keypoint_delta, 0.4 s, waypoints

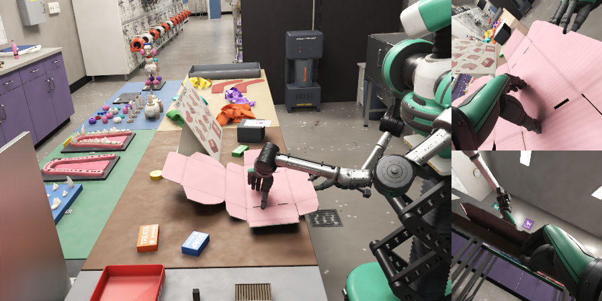R 258 688 1222, -90 30 -30, -29 -95 -7, 9, tips 15 33 124, 21 58 126, 4 56 125, -13 59 122, -28 61 110. L 85 656 1110, -14 99 2, -3 2 -100, 96, tips 15 9 124, 20 -102 125, 4 -102 126, -13 -102 122, -28 -101 104. Base. Camera 1476, -2 40 92, 100 5 0

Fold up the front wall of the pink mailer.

R479433475508517508509536508t500508500i500492500m500495501r500492500l500492500 L500507500502500502501502493t500499500i502500501m500500500r500501500l500500500 B500500500
